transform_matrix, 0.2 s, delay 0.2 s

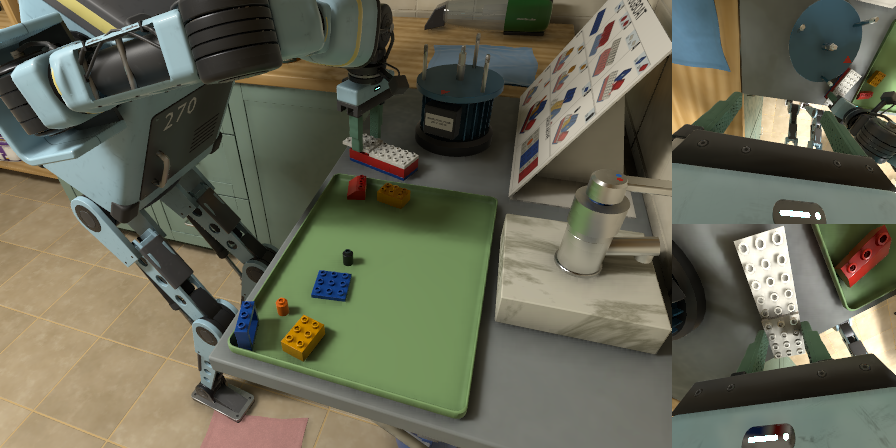R 432 83 44, -1 0 -100, -28 -96 0, 47. L 483 294 301, 0 0 -100, 0 -100 0, 110. Camera 717 -649 475, -34 69 -63, 91 40 -5
right matrix: 0.960 -0.280 -0.006 0.432 -0.280 -0.960 -0.002 0.083 -0.005 0.004 -1.000 0.044; gripper: 0.047
left matrix: 1.000 0.000 0.001 0.483 0.000 -1.000 0.000 0.294 0.001 0.000 -1.000 0.301; gripper: 0.110

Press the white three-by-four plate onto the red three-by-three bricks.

right matrix: 0.958 -0.288 0.000 0.432 -0.288 -0.957 0.009 0.082 -0.003 -0.008 -1.000 0.035; gripper: 0.037
